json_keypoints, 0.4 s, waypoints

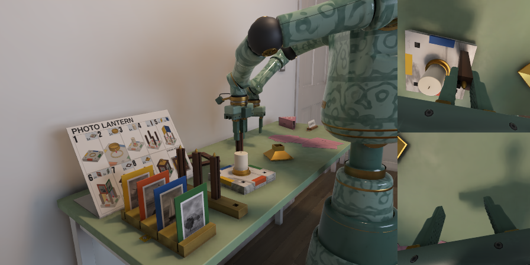R 400 -326 86, 1 1 -100, 97 -23 0, 62. L 437 20 142, 1 -2 -100, -60 -80 1, 19. Base. Camera 347 1007 394, 24 -94 -23, -97 -23 -5
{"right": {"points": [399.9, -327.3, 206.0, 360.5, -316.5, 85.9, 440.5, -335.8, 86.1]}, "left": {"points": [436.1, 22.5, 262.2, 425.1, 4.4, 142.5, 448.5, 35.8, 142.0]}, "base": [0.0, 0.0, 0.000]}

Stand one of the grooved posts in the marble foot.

{"right": {"points": [401.0, -327.4, 206.3, 360.4, -316.2, 86.6, 440.4, -335.7, 86.0]}, "left": {"points": [434.7, 21.0, 262.3, 416.6, -5.3, 142.5, 453.1, 44.5, 142.0]}, "base": [-0.1, -0.6, 0.001]}
